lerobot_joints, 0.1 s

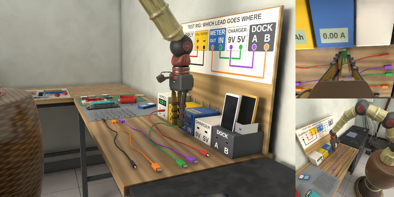R joints 34 37 28 75 0 39 1, 580 -363 61, 1 -1 -100, -57 -82 0, 16. Torso joints 266. Base. Camera -234 -738 328, 83 53 -20, 54 -84 0
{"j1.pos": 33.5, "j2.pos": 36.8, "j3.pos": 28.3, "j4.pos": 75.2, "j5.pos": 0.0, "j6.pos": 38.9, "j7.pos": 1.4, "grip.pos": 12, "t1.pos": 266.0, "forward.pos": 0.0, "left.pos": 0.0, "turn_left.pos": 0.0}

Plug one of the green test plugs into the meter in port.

{"j1.pos": 33.5, "j2.pos": 37.6, "j3.pos": 27.8, "j4.pos": 74.2, "j5.pos": 0.0, "j6.pos": 39.6, "j7.pos": 1.4, "grip.pos": 0, "t1.pos": 266.0, "forward.pos": 0.0, "left.pos": 0.0, "turn_left.pos": 0.0}
